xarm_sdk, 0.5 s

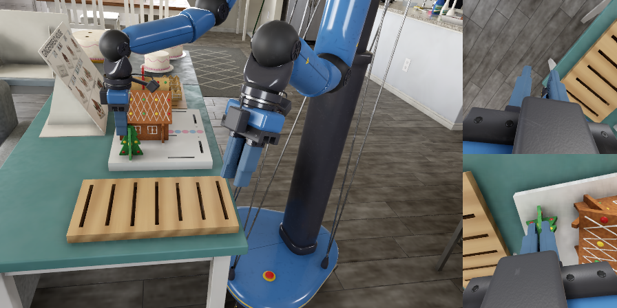R 566 20 106, 0 0 -100, -17 -99 0, 7. L 413 448 217, 28 19 -94, 31 -94 -10, 26. Base. Camera 625 903 549, -35 -79 -50, -93 35 9
right.set_servo_cartesian([565.8, 19.7, 105.6, 180.0, 0.2, -9.9])
right.set_gripper_position(62)
left.set_servo_cartesian([412.9, 448.2, 217.4, -173.9, -18.9, 16.4])
left.set_gripper_position(235)
base.move(0.0, 0.0, 0.0)

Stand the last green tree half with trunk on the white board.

right.set_servo_cartesian([566.2, 18.3, 107.9, 180.0, 0.2, -9.9])
right.set_gripper_position(234)
left.set_servo_cartesian([413.0, 448.1, 217.2, -173.9, -18.9, 16.4])
